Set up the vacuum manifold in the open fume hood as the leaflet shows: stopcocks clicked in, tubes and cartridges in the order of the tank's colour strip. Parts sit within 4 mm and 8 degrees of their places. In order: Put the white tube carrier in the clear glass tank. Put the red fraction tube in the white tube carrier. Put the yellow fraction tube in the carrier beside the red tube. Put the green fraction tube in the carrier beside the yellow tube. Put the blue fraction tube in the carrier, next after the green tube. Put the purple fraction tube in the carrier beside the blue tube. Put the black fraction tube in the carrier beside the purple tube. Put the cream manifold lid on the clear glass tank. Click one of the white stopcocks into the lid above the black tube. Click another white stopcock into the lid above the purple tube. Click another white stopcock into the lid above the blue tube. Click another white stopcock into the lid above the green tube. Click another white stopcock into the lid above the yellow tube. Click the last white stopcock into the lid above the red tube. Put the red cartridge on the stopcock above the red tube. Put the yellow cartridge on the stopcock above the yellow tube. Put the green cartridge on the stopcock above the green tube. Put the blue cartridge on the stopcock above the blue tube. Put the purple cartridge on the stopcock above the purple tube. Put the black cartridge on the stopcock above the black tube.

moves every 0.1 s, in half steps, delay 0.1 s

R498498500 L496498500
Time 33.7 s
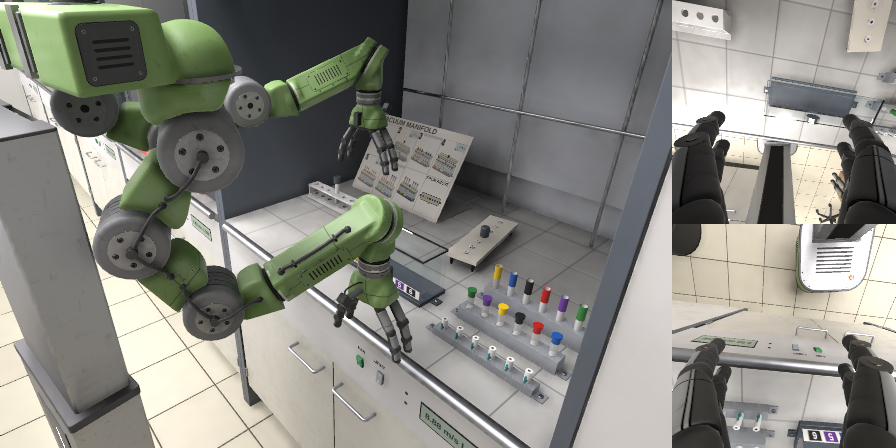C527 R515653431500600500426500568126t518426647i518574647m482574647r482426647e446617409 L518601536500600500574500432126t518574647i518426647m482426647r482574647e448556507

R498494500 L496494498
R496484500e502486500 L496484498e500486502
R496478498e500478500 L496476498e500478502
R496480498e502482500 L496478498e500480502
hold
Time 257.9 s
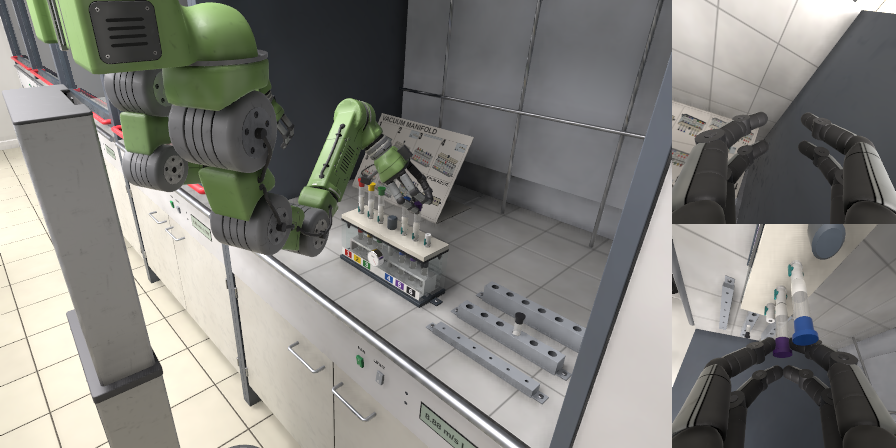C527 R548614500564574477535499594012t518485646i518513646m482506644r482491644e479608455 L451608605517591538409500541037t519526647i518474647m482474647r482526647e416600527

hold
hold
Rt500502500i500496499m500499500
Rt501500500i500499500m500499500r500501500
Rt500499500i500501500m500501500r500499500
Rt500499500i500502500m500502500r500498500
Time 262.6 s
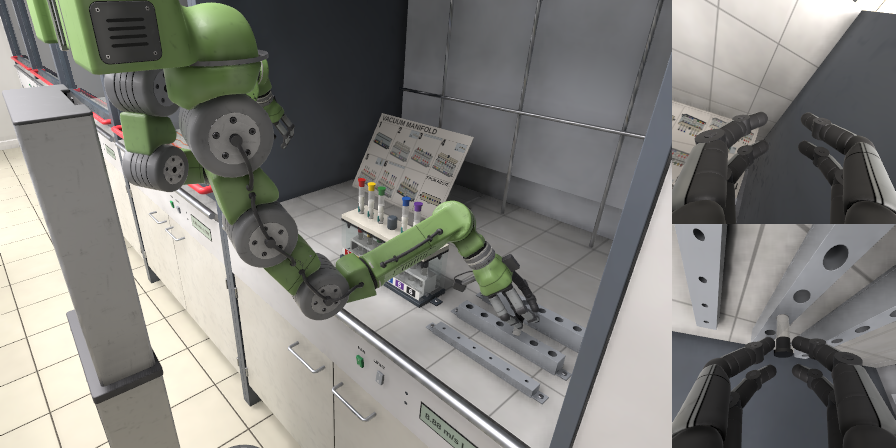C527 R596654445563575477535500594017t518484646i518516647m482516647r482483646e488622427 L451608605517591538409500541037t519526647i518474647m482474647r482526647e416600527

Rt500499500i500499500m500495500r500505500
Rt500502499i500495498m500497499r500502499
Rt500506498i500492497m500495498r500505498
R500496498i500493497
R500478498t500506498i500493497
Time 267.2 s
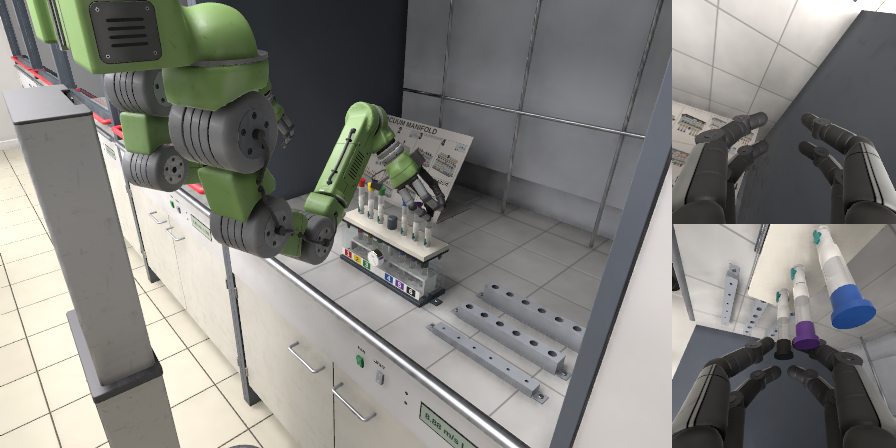C527 R554615492563574476535501594020t518481647i518518647m482513645r482487645e482610451 L451608606517591538409500541037t519526647i518474647m482474647r482526647e416600527

Rr500496501
Ri500501500
Rm500501501
hold
Rr500499500
R498488496
R500470496
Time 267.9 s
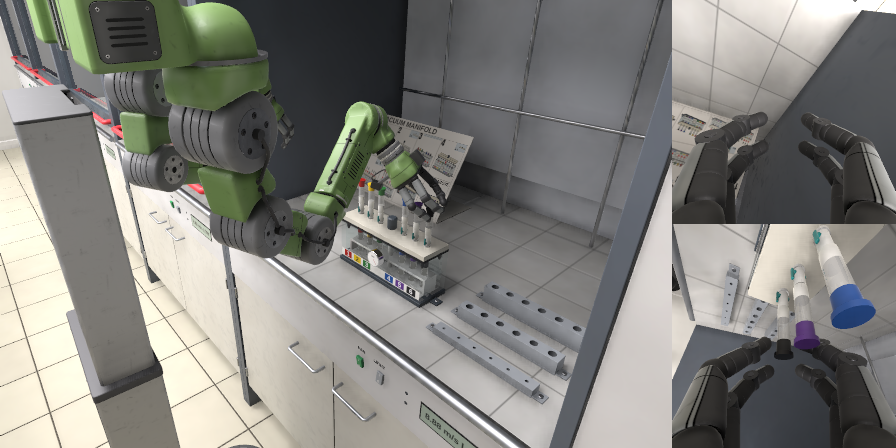C527 R554615492563574476535501594026t518479647i518521647m482521647r482480646e482610451 L451608606517591538409500541037t519526647i518474647m482474647r482526647e416600527

R505458486500498500500t500495500i500505500m500505500r500494500
R513454465502492502500t500493500i500507500m500507500r500493500
R521464440502488504500e509494467 Le502502502
R531482417503484506500
R536494406503480506500
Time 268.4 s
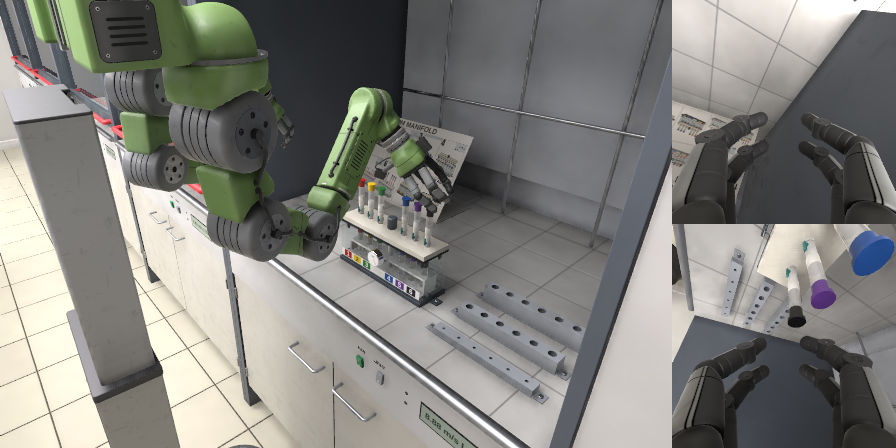C527 R556605486563575480530500595038t518473647i518527647m482526647r482473646e483607448 L451608606517591538409500541037t519526647i518474647m482474647r482526647e416600527

R538496404503480506500
R538494404501480506500
R538494406501480506500
R536494408501482506500
R532494413499482506500
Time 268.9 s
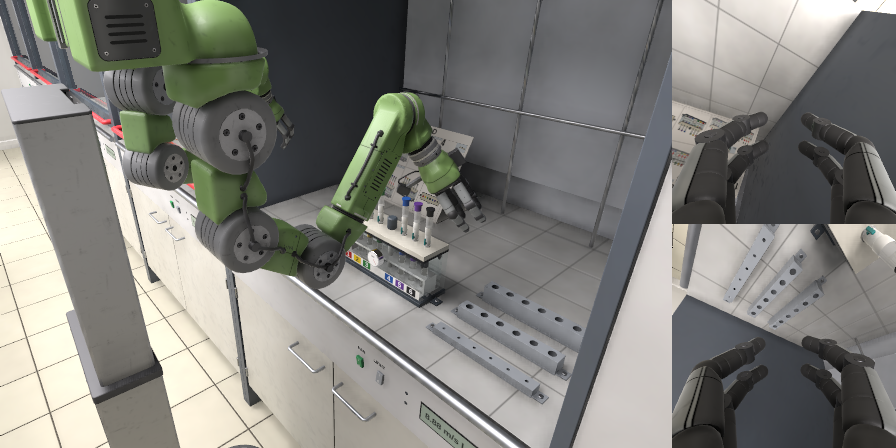C527 R567604461561579494510499599040t518472647i518528647m482528647r482472646e487611433 L451608605517591538409500541037t519526647i518474647m482474647r482526647e416600527

R527494425499484506500
R521494442500490504500
R511496465500494502500
R503498486
hold
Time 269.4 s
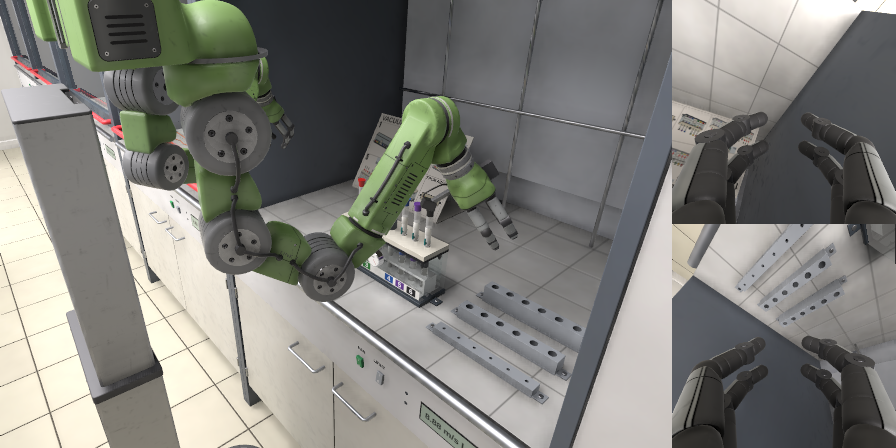C527 R573603443557582502497499600040t518472647i518528647m482528647r482472646e491610425 L452608605517591538409500541037t519526647i518474647m482474647r482526647e416600527

hold
hold
hold
hold
hold
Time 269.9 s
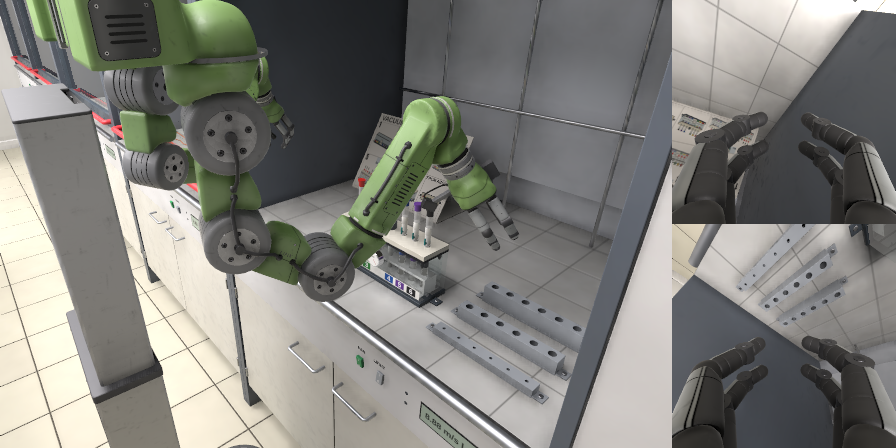C527 R573603443557582502498500600040t518472647i518528647m482528647r482472646e491610424 L451608605517591538409500541037t519526647i518474647m482474646r482526647e416600527

hold
hold
hold
hold
hold
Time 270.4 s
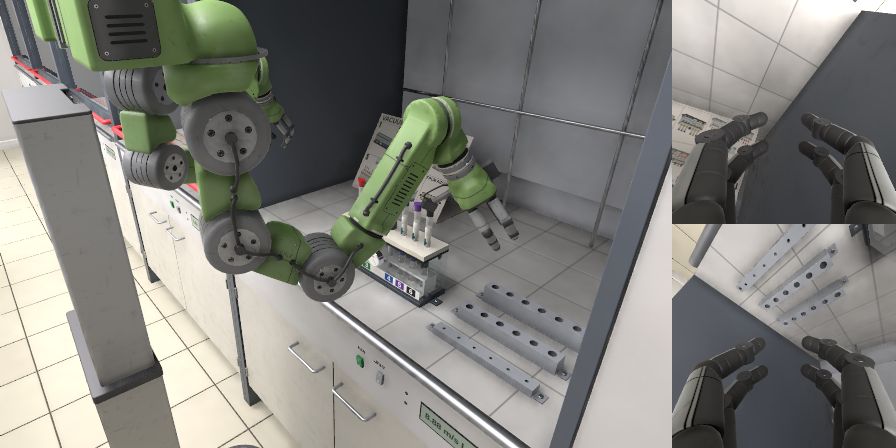C527 R573603443557582502498500600040t518472647i518528647m482528647r482472646e491610424 L451608605517591538409500541037t519526647i518474647m482474647r482526647e416600527

done
